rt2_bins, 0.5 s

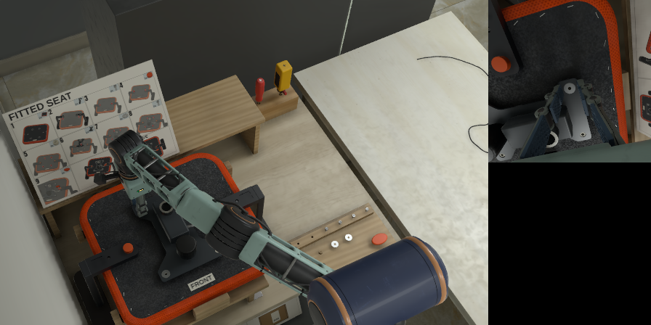R 620 326 267, 0 0 -100, 100 1 0, 31. Base. Camera -265 526 1865, 46 -27 -84, -47 -88 3

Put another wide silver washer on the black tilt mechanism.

0 120 111 182 128 128 128 191 128 128 128
